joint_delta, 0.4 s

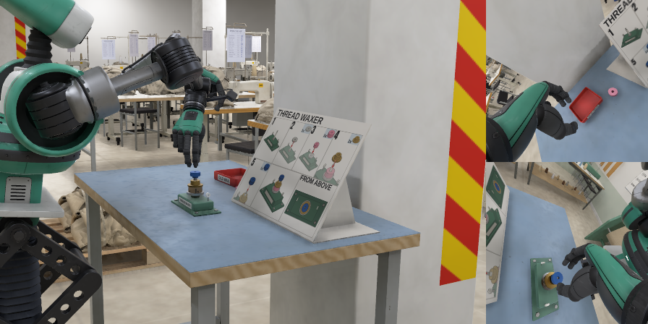R joints 119 0 -114 72 -56 112 10, 443 -11 133, 1 0 -100, -59 -81 -1, 38, tips 15 20 124, 24 73 125, 6 74 125, -10 40 67, -21 39 60. L joints 81 47 -43 92 65 -90 18, 594 244 250, -1 0 -100, -97 25 0, 42, tips 15 -18 124, 24 -75 125, 6 -75 125, -10 -40 66, -21 -39 60. Torso joints 236. Base. Camera -176 -1518 438, 44 88 -19, 89 -45 1

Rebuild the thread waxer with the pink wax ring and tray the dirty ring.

R466585503462687398908501t500500500i500500500m500500500r500500500l500500500 L501499500500500499500501t500500500i500501500m500500500r500500500l500500500 B500500500
